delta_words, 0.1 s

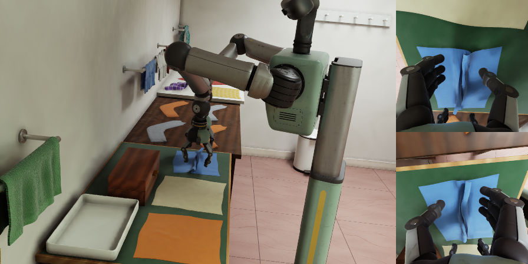R 60 681 1779, -1 100 -1, 100 1 -9, 68, tips 0 -44 145, 23 42 147, 0 42 147, -23 42 147. L 48 683 1602, 0 100 0, -100 0 9, 67, tips 0 43 145, 23 -42 147, 0 -41 147, -23 -42 147. Base. Camera 733, 3 33 94, 100 -8 0

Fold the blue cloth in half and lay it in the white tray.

R left 1 down 3 away 1 open 1t500500500i500500500m500500500r500500500 L right 1 down 3 close 1t500500500i500500500m500500500r500500500 B500500500
